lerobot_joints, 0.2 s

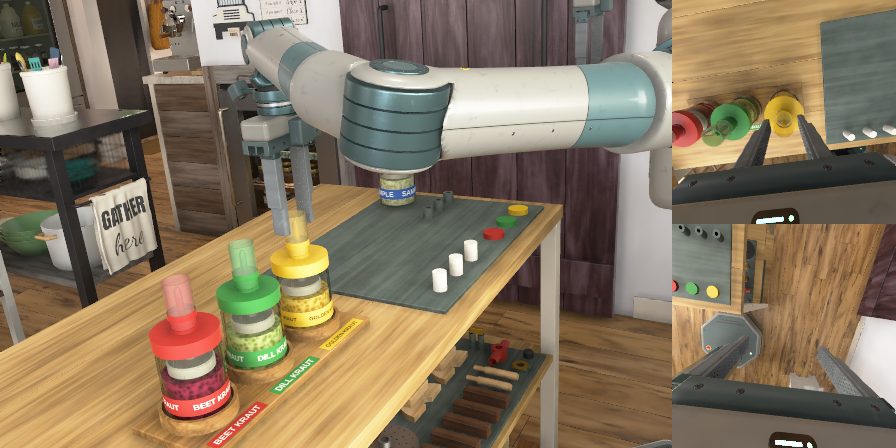R joints 117 86 -81 128 -65 116 -132, 349 -464 278, 0 0 -100, 0 -100 0, 128. L joints 104 63 -92 101 -82 99 -142, 570 427 192, 0 0 -100, -1 -100 0, 50. Torso joints 630. Base. Camera -35 1207 532, 53 -78 -34, -84 -53 -10
{"right_j1.pos": 116.6, "right_j2.pos": 85.8, "right_j3.pos": -81.1, "right_j4.pos": 127.7, "right_j5.pos": -65.0, "right_j6.pos": 116.0, "right_j7.pos": -132.1, "right_grip.pos": 100, "left_j1.pos": 103.9, "left_j2.pos": 63.2, "left_j3.pos": -92.3, "left_j4.pos": 101.0, "left_j5.pos": -81.9, "left_j6.pos": 98.8, "left_j7.pos": -142.2, "left_grip.pos": 39, "t1.pos": 629.6, "forward.pos": 0.0, "left.pos": 0.0, "turn_left.pos": 0.0}

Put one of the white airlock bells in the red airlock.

{"right_j1.pos": 116.6, "right_j2.pos": 85.9, "right_j3.pos": -81.1, "right_j4.pos": 127.7, "right_j5.pos": -65.0, "right_j6.pos": 115.9, "right_j7.pos": -132.1, "right_grip.pos": 100, "left_j1.pos": 104.1, "left_j2.pos": 63.1, "left_j3.pos": -92.2, "left_j4.pos": 100.9, "left_j5.pos": -81.8, "left_j6.pos": 99.0, "left_j7.pos": -142.2, "left_grip.pos": 39, "t1.pos": 629.8, "forward.pos": 0.1, "left.pos": 0.0, "turn_left.pos": 0.0}
